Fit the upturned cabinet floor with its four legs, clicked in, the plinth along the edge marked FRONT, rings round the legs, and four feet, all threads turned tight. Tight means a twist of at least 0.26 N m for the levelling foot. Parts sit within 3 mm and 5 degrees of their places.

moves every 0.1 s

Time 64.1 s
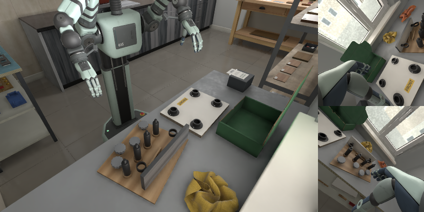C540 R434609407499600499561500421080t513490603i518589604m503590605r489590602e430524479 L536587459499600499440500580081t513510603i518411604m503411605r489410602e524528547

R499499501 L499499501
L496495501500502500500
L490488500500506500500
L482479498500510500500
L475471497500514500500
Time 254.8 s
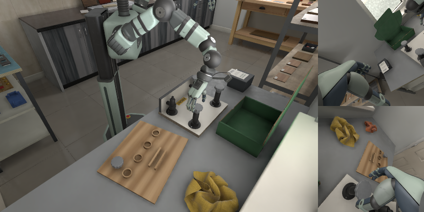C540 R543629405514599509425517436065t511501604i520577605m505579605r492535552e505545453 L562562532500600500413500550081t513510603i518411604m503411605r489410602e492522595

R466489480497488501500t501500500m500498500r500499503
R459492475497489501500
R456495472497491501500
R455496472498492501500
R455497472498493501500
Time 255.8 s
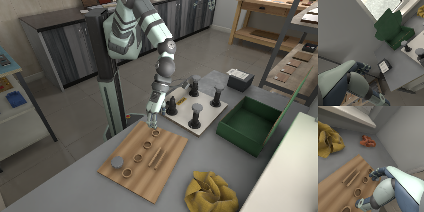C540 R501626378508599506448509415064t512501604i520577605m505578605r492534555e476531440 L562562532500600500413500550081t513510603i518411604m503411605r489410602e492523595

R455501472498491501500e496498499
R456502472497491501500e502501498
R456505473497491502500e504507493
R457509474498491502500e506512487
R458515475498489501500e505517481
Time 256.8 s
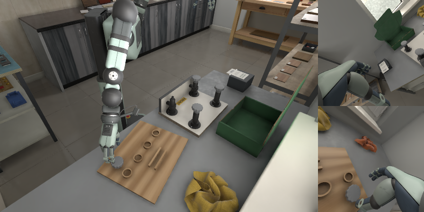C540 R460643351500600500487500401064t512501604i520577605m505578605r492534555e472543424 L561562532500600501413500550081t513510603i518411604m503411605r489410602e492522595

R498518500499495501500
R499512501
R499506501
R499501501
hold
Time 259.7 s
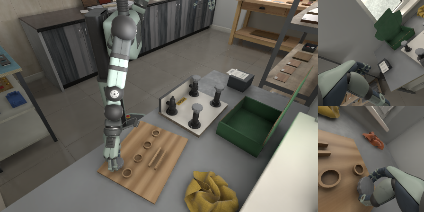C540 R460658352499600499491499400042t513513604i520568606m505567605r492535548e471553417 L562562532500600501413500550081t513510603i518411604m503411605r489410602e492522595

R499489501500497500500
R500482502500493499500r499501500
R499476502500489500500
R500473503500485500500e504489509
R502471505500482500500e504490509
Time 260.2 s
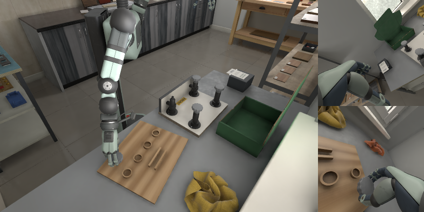C540 R460649352500600499507499400042t513513604i520568606m505567605r491536547e471548420 L561562532500600500413500550081t513510603i518411604m503411605r489410602e492522595

R504471507500481500500e499489508
R505472508500481500500e501491507
R505475509500481500500e503494505
R507476511500480500500e499494505
R508477513500480499500e495492505
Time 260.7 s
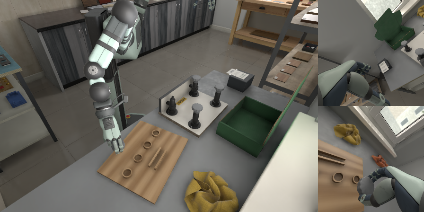C540 R464635357499600499542500409042t513513604i520568606m505567605r491536547e471543424 L562562532500600501413500550081t513510603i518411604m503411605r489410602e492522595

R509479514500481499500e500496504
R510481516500481500500e505498503
R512484518500481500500e503497504
R513485519500481500500
R514486521501481499500
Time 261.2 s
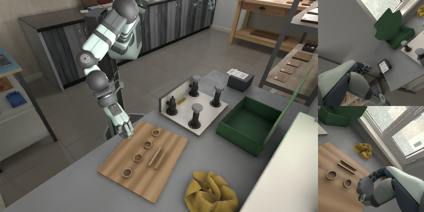C540 R470626365500600499571499430042t513513604i520568606m505567605r491536547e472540427 L562562532500600501413500550081t513510603i518411604m503411605r489410602e492523595

R515487522501481500500
R517489524500481500500
R518492526500481500500
R519494528500481499500e501492509
R520495529500481499500
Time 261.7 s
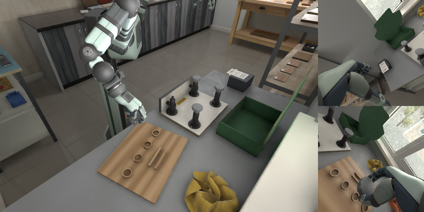C540 R480621378500600499591500459042t513513604i520568606m505567605r491536547e473536432 L562562532500600501413500550081t513510603i518411604m503411605r489410602e492522595

R521496530500481500500
R521498531501480500500e507495510
R522499531501480500500e501492511
R523499533500481500500
R525499536500482500500
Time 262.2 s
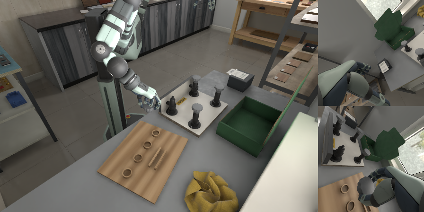C540 R491620392500600500600500491042t513513604i520568606m505567605r491536547e476532438 L562562532500600501413500550081t513510603i518411604m503411605r489410602e492523595

R528499540500482500500
R530500542500482500500e510492521
R529501542500482500500e508492520
R526501538500481500500
R523502534501481500500
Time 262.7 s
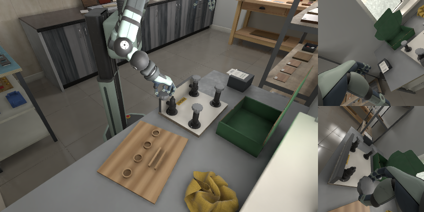C540 R508621415500600499596500528042t513513604i520568606m505567605r491536547e483529448 L562562532500600501413500550081t513510603i518411604m503411605r489410602e492522595

R521503530501481500500
R518503525500481499500
R514504522500481499500t500517497i499490499r500501499e506503502
R510504517500482500500e502503497
R507503512500483500500e498502493
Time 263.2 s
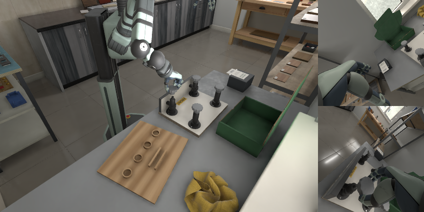C540 R517623426500600500582500557042t512513604i520568606m505567605r491536547e488531451 L562562532500600501413500550081t513510603i518411604m503411605r489410602e492522595

R504503508500485499500e498503491
R502503504500488499500e500505492
R500504502500492500500
R500505502500495500500
R499504502
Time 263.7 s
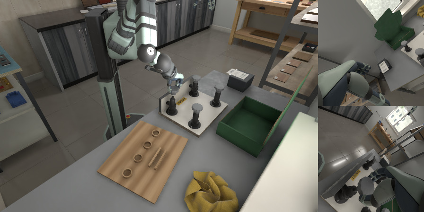C540 R519626429501600500567499575042t512513604i520568606m505567605r491537546e488533448 L562562532500600501413500550081t513510603i518411604m503411605r489410602e492523595

hold
hold
hold
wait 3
R499503501
R498506501501501500500t502517497
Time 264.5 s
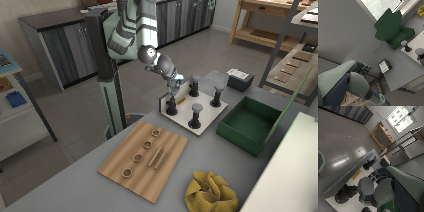C540 R519627429501600500566499575042t512513604i520568606m505567605r491537546e489533447 L562562532500600500413500550081t513510603i518411604m503411605r489410602e492523595

R498506501
R499505501
R499504501
R499503502
R499503502
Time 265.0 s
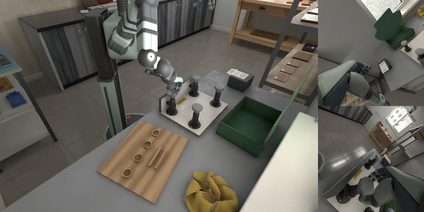C540 R519630429501600501567499574042t512513604i520568606m505567605r491537546e489535445 L562562532500600501413500550081t513510603i518411604m503411605r489410602e492523595

R499504501
R499504501
R499503501500501500500
R499501501500509500500
R499500501500521500500
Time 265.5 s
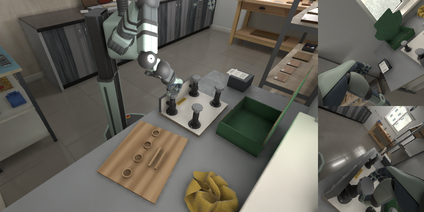C540 R518632429500600501571499571042t512513604i521568606m505567605r491537546e490535445 L561562532500600501413500550081t513510603i518411604m503411605r489410602e492523595

R498501501500538500500
R498501500500552500500
R498501501499558501500e507487538
R497501501499557501500
R497501501500546500500
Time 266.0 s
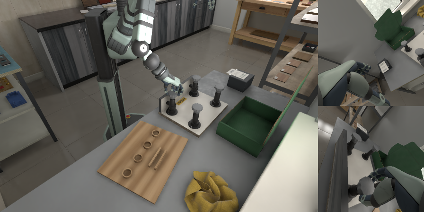C540 R518632429501600500600499491042t512513604i521567606m505567605r491537546e491529461 L561562532500600500413500550081t513510603i518411604m503411605r489410602e492522595

R498501500500531500500t503518497m500493499
R498501500500515500500
hold
R498501500500501500500
hold
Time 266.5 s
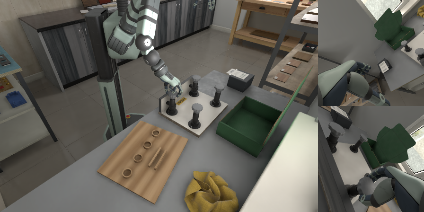C540 R518632429502600500593498463042t512513604i521568606m505567605r491537546e494529470 L562562532500600500413500550081t513510603i518411604m503411605r489410602e492522595

R499499500500500500500
hold
R499500500
hold
hold
R499499500
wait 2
Rt503517497
R499500500500499500500t501508499i499496499m500497499
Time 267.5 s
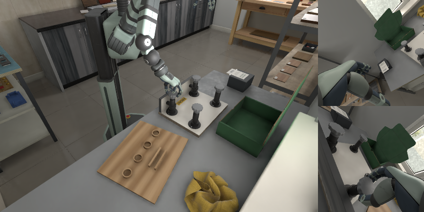C540 R518632429502600500593499463042t512513604i521568606m505567605r491537546e494529470 L562562532500600500413500550081t513510603i518411604m503411605r489410602e492522595

R498501500500498500500t499500500i500501500m500500501
R498501500500497500500t500499500m500501500
R499501500500494501500m500501500
R500500501500486501500t500499500i500501500
R500499502500475501500t499499500m500502500
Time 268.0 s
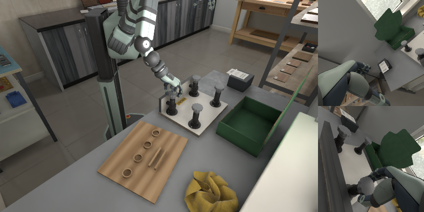C540 R518632429500600500598500480046t513510604i521570606m505569605r491537546e493529466 L562562532500600500413500550081t513510603i518411604m503411605r489410602e492522595

R501499502500460504500t499494500i500505500m500505500r500500501
R501499503499448508500i500503500r500499504e500508476
R501499503497443508500t500497500
R500500503496441507500i499500500m500501500r500499504
R499501504495441506500r500499504
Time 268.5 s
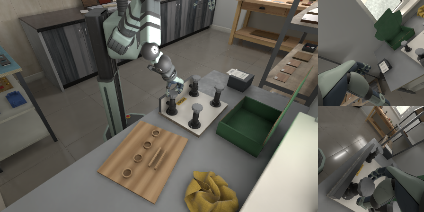C540 R518632430491599492578512561055t512506604i520573606m505573605r491535550e493532454 L562562532500600501413500550081t513510603i518411604m503411605r489410602e492522595

R498501503493441505500m500499500r501499504e525518506
R497502502492441503500r501499504
R496502502492441502500
R497502502492442500500
R497502500493443498500
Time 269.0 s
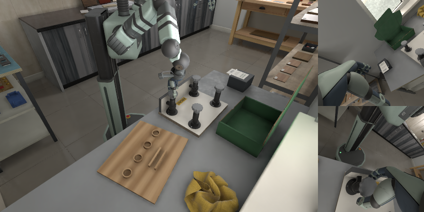C540 R518633430508596473472528592054t512506604i520573606m505573605r492534556e506541464 L562562532500600501413500550081t513510603i518411604m503411605r489410602e492522595

R497501500496442498500
R498500500498443499500
R499500500500454499500
R499500500501467499500
R498500500500482500500
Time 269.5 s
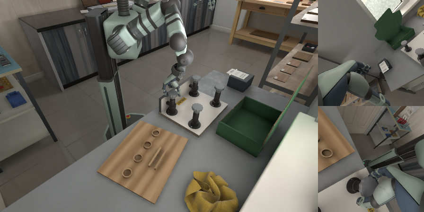C540 R519634430528595487414530541054t512506604i520573606m505573605r492534556e514549480 L562562532500600500413500550081t513510603i518411604m503411605r489410602e492522595

hold
hold
hold
hold
R500498500500501499500t500502500m500498500
R500498501500502499500t500505500i500496500m500495500
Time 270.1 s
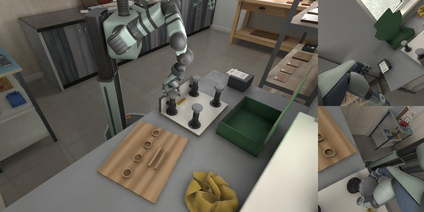C540 R519633430528595487414531540053t512507604i520573606m505571605r492534556e514549481 L562562532500600500413500550081t513510603i518411604m503411605r489410602e492522595

R499498501500503500500t500505500m500495500
R498499501500504500500t500505500m500495500
R499499501500503500500t500504500i500496500m500495500
R499499501500503500500t500499500i500496500m500495500
R499499501500503500500i500495500m500495500
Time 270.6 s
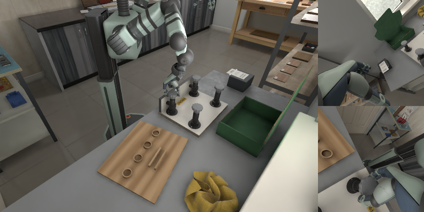C540 R519633430527595486416531545042t512510604i520566606m505563605r492534556e513548480 L562562532500600500413500550081t513510603i518411604m503411605r489410602e492522595

R499499501500503500500i500495500m500495500
R499499500500503500500i500494500m500495500
R499499500500505500500i500499500m500497500
R500499501500514500500t501507500i500497499m500498499r500500499
R500499501500527500500t501514499i499494499m500495498r500500497
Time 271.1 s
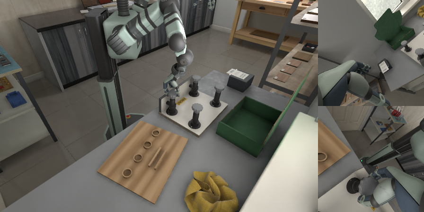C540 R518633430524595481425531559038t512511605i520564605m505560605r492534555e513547478 L562562532500600500413500550081t513510603i518411604m503411605r489410602e492522595

R500499501500541500500t501519497i499491498m500492497e490489476
R500499501500553500500t501517497
R500499502500558500500t502515498i499491499m500491498r500500498
R500499502500559500500t502511498i499492499m500492498r500500498
R501499501500559501500r500500498
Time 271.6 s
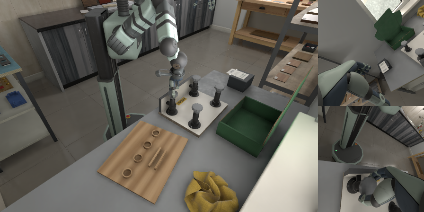C540 R518634430498595469509531595036t512512604i520562605m506560605r492534551e505539466 L562562532500600500413500550081t513510603i518411604m503411605r489410602e492522595

R501499500500560501500t502513498r500500498
R500498500500560500500m499493498r500500498e489489500
R500498500500559500500r500500498
R499498500500559500500i499493499r500501498
R499498499500559500500
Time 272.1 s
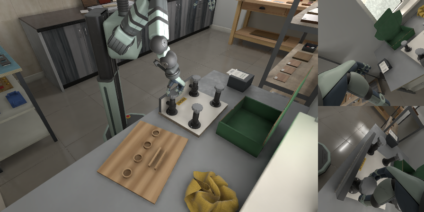C540 R518634430472595488588531536036t512512604i520562605m505560605r492535548e499533466 L562562532500600501413500550081t513510603i518411604m503411605r489410602e492522595

R499498499500559501500
R498499499500560501500t502514498i499492499r499501499e504499529
R498499500500558500500t502516498i499491499m500492498
R497499500500559500500t502518497i499490498m500491497
R497499500500559500500
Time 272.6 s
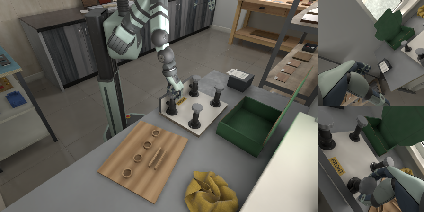C540 R518634430477595520572531438036t512513604i521562605m505560605r491536547e500533480 L562562532500600501413500550081t513510603i518411604m503411605r489410602e492522595

R497499500500560501500i498490498e496499523
R497499501500559501500e489492510
R497499501500559500500e491493504
R497499501500559500500e495495498
R497499502500560501500t502515498i499492499m500492498
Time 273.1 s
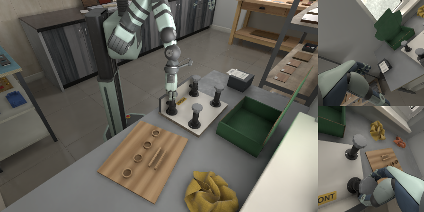C540 R518634430507595531478531408036t512512604i520562605m505559605r491536547e496530486 L561562532500600501413500550081t513510603i518411604m503411605r489410602e492522595

R498499502500560501500t502513498i499493499m500493498
R498499502499559500500t502515498i499492499m500492498
R498499502499559500500t502512499i499493499m500494499
R499498502500559500500
R499499502500559500500t502513498m500494498
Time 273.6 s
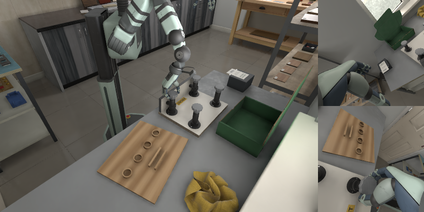C540 R518634430530595508408531477036t512512605i520563606m505559605r491536547e496530475 L562562532500600500413500550081t513510603i518411604m503411605r489410602e492522595

R499499502499557500500m500493498
R499498502499546500500t502515497i499491498
R500498501500533500500t502513498i499492499
R500498501500527500500e487501472
R500498501499526500500e475504453
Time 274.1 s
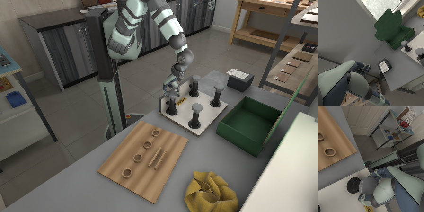C540 R518634430527595486415530543036t512512604i521563606m505560605r491536547e489529457 L562562532500600500413500550081t513510603i518411604m503411605r489410602e492523595

R500498501499524500500t502516497i498490498m500492497
R500498500500523499500t502518497m500491497
R501498500500523499500
R500497500499517500500e481542448
hold
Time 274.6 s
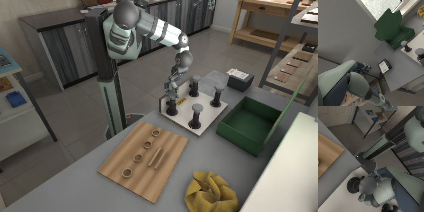C540 R519635429521595478436531571036t512513604i520562605m506560605r491536547e473544424 L561562532500600501413500550081t513510603i518411604m503411605r489410602e492522595

Rt502515498i499491499m500492498
Rt502513498i499492499m500493498
R498497502500500500500i499493499
R498497502500499500500t500506499i499496499m500497499
R498497501500498500500t499500500i499500500m499500500
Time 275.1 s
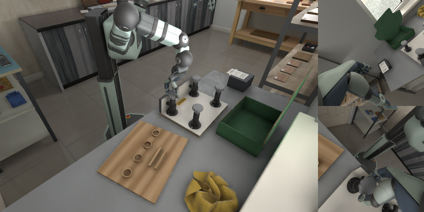C540 R519635429521595477436531571037t513512604i521563606m506560605r491536547e473545423 L562562532500600501413500550081t513510603i518411604m503411605r489410602e492522595

R499497501500495500500m500501500
R499497502500491500500t500499500i500501500m500501500
R498498502500481500500m501501500
R498498501500468500500t500498500i500500499m500502500
R498498500500456501500t500495500i500504500m500506500r500500501
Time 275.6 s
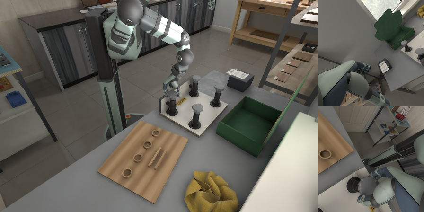C540 R519634430528595487415531542042t513510605i520566605m505563606r491536547e476541428 L562562532500600501413500550081t513510603i518411604m503411605r489410602e492522595

R498499500500447501500i500505500m500510499r500499504
R498499500500443500500t500498500i500504500m500510499r501498505
R499499500500441500500t500502500i500501500m500504500r501498506e507486522
R499499499500441500500m500499500r500499504
R500499500500442500500r500500503
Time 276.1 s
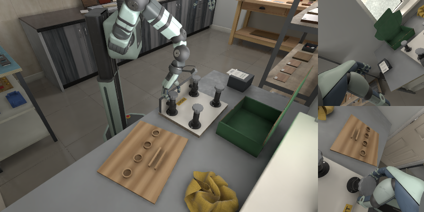C540 R518634430525595518421531447050t513508605i520570606m505571605r492534554e481533440 L562562532500600501413500550081t513510603i518411604m503411605r489410602e492522595

R500499500500442500500i500499500
R500499501500441500500
R500499501500442500500
R500499501500442500500
R501499501500441500500e477500486
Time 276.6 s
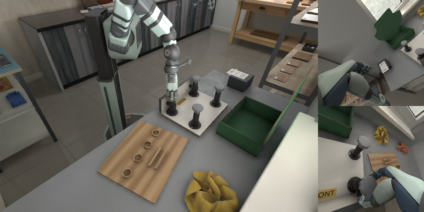C540 R518634430496595531510531405049t513509605i520570606m505570605r492534555e474528443 L562562532500600500413500550081t513510603i518411604m503411605r489410602e492522595

R501499501500441500500
R500499502500442500500e484495501
R500499502500443500500e496488518
R500498503500444500500e501491516
R500499503500442500500e505496510
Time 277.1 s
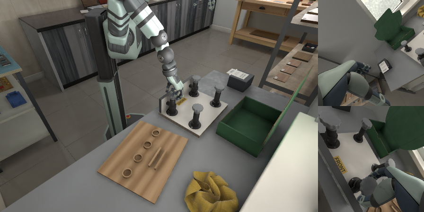C540 R518634430471595512587531462048t513509605i520570606m506570605r492534555e467525444 L562562532500600500413500550081t513510603i518411604m503411605r489410602e492522595

R499500502500441500500e518498514
R499500502500441499500e534500522
R499499503500441499500e535504517
R499499504500441500500
R499499503501441500500
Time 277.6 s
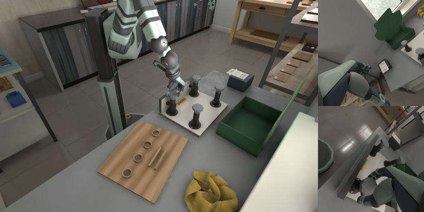C540 R518634430476595480574532560048t513509605i520570606m506570605r492534555e479526451 L562562532500600500413500550081t513510603i518411604m503411605r489410602e492522595

R498500502501441500500
R497500501500442499500
R498499502500442499500
R498499502500442500500
R498499501500441500500
